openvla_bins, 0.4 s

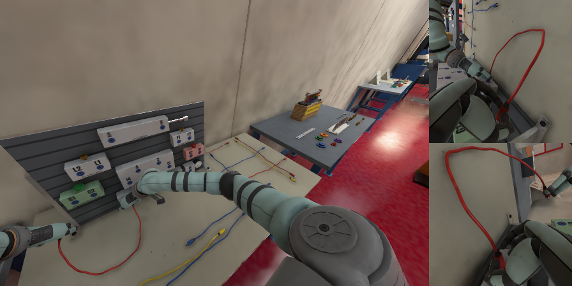R -353 258 611, -34 43 84, -79 36 -50, 12, tips 15 22 90, 15 55 91, 6 37 56. L -476 280 445, -50 42 76, -78 16 -61, 2, tips 15 -28 91, 17 -47 92, 5 -37 53. Base. Head -38 31. Camera 636, 5 -82 -57

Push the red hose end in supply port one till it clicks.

130 129 125 126 123 143 36 128 128 128 128 128 128 127 128 131 128 128 128 128 128 128 0 128 128 128 128 128 128 128 128 128 128 128 128 128 128
